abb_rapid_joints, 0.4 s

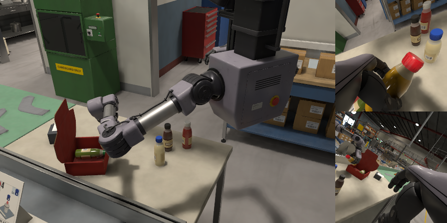R joints 38 32 107 92 -93 -26, 533 -226 401, 8 44 -89, 34 83 44, 60, tips 15 9 124, 24 84 125, 5 84 125, -14 84 122, -36 85 110. L joints -6 68 111 84 -74 -21, 384 446 179, -30 4 -95, -71 66 25, 43, tips 15 -17 124, 23 -74 125, 5 -76 125, -14 -78 121, -33 -70 109. Torso joints 619. Base. Camera -730 755 966, 77 -41 -49, -48 -88 -1
T_ROB_R: MoveAbsJ [37.6,32.4,107.5,91.8,-93.0,-26.2], vmax, fine, tool0;
T_ROB_R: g_MoveTo 60.0;
T_ROB_R: Set_thumb [15.1,9.2,124.4];
T_ROB_R: Set_index [23.9,84.0,125.3];
T_ROB_R: Set_middle [5.0,84.4,125.3];
T_ROB_R: Set_ring [-14.1,84.2,121.9];
T_ROB_R: Set_little [-36.1,85.2,109.7];
T_ROB_L: MoveAbsJ [-6.3,67.5,111.4,83.8,-74.3,-20.7], vmax, fine, tool0;
T_ROB_L: g_MoveTo 42.8;
T_ROB_L: Set_thumb [14.8,-17.4,124.3];
T_ROB_L: Set_index [22.9,-73.9,125.3];
T_ROB_L: Set_middle [5.0,-76.5,125.3];
T_ROB_L: Set_ring [-13.5,-77.8,121.3];
T_ROB_L: Set_little [-32.8,-69.6,109.4];
Set_torso [618.8];
Set_base [0.0,0.0,0.0];

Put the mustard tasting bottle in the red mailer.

T_ROB_R: MoveAbsJ [37.6,32.4,107.4,91.8,-93.0,-26.2], vmax, fine, tool0;
T_ROB_R: g_MoveTo 59.8;
T_ROB_R: Set_thumb [15.1,9.3,124.4];
T_ROB_R: Set_index [23.8,83.5,125.2];
T_ROB_R: Set_middle [5.0,84.0,125.3];
T_ROB_R: Set_ring [-14.0,84.3,121.9];
T_ROB_R: Set_little [-36.4,85.1,109.7];
T_ROB_L: MoveAbsJ [-7.6,62.6,105.3,59.5,-55.7,-20.2], vmax, fine, tool0;
T_ROB_L: g_MoveTo 27.9;
T_ROB_L: Set_thumb [18.2,-52.2,114.1];
T_ROB_L: Set_index [21.0,-53.6,120.2];
T_ROB_L: Set_middle [5.0,-63.7,122.1];
T_ROB_L: Set_ring [-13.6,-73.4,120.6];
T_ROB_L: Set_little [-33.2,-69.3,109.4];
Set_base [0.1,-0.1,0.0];
